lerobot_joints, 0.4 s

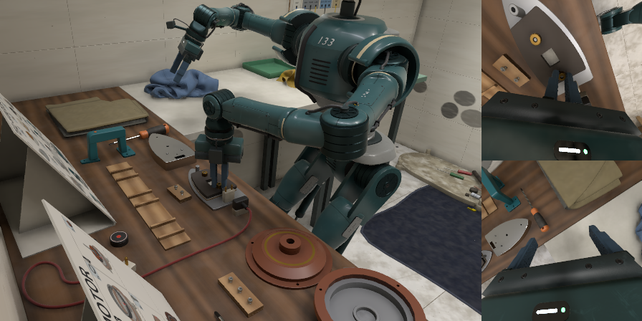R joints 100 75 -90 126 -106 81 57, 450 -313 181, 48 -4 -87, -9 -100 0, 100. L joints 81 42 -90 104 -97 87 -57, 446 168 38, -1 1 -100, -87 49 1, 13. Torso joints 351. Base. Camera 706 964 558, -32 -82 -48, -94 35 4
{"right_j1.pos": 100.3, "right_j2.pos": 75.1, "right_j3.pos": -89.5, "right_j4.pos": 125.9, "right_j5.pos": -105.9, "right_j6.pos": 80.6, "right_j7.pos": 57.3, "right_grip.pos": 91, "left_j1.pos": 81.1, "left_j2.pos": 42.2, "left_j3.pos": -89.6, "left_j4.pos": 104.0, "left_j5.pos": -97.3, "left_j6.pos": 86.8, "left_j7.pos": -57.5, "left_grip.pos": 12, "t1.pos": 351.4, "forward.pos": 0.0, "left.pos": 0.0, "turn_left.pos": 0.0}

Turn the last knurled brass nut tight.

{"right_j1.pos": 100.3, "right_j2.pos": 75.2, "right_j3.pos": -89.5, "right_j4.pos": 126.0, "right_j5.pos": -105.9, "right_j6.pos": 80.6, "right_j7.pos": 57.3, "right_grip.pos": 91, "left_j1.pos": 80.7, "left_j2.pos": 42.1, "left_j3.pos": -89.0, "left_j4.pos": 103.9, "left_j5.pos": -97.1, "left_j6.pos": 87.3, "left_j7.pos": -47.4, "left_grip.pos": 21, "t1.pos": 351.4, "forward.pos": 0.0, "left.pos": 0.1, "turn_left.pos": 0.0}
